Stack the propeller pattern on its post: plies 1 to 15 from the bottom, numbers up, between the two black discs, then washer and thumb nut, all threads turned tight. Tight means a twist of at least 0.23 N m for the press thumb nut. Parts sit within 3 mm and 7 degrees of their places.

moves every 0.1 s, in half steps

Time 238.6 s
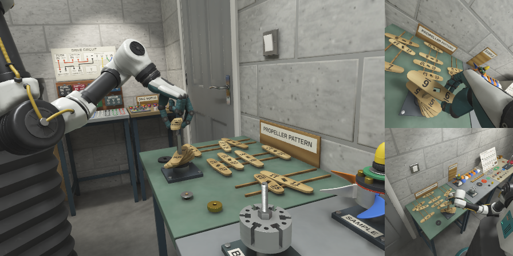C513 R487541429500600499600500500028t515524624i524567625m506566625r490543556l478542551e420526370

hold
hold
R499502502501502498500
R499508502502502494500
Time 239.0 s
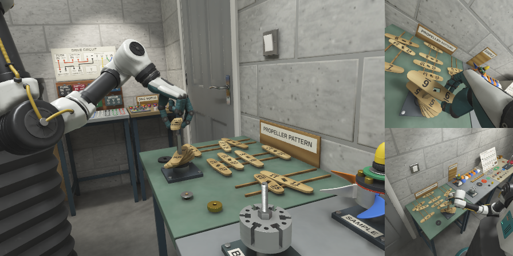C513 R487541429501600500600499499028t515524624i524567625m506566625r490543556l478542551e420526370

R497512503
R497514501
R497522501
R499532502
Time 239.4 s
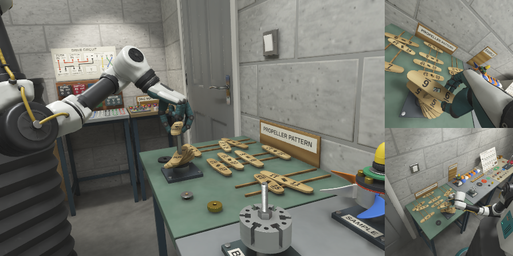C513 R487545429503600500600497499028t515524624i524567625m506566625r490543556l478542551e417526369

R499530502
R499522502
R497518501
R497522503
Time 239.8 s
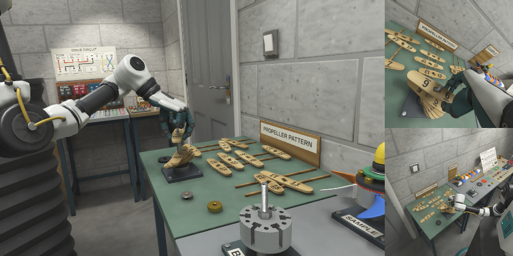C513 R487551429503600500600497499028t515524624i524567625m506566625r490543556l478542551e415527368

R497534501
R497546501
R497554501
R497554501
